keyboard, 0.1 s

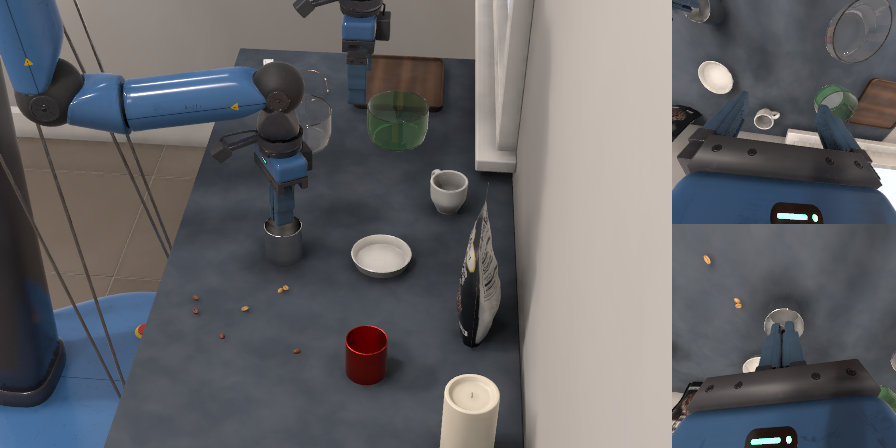R -84 1039 1367, -1 100 0, -42 -1 91, 6. L 36 905 1543, 0 100 0, 10 0 100, 94. Camera 1882, 0 61 79, 100 0 0

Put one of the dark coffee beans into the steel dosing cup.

R> f4 x1
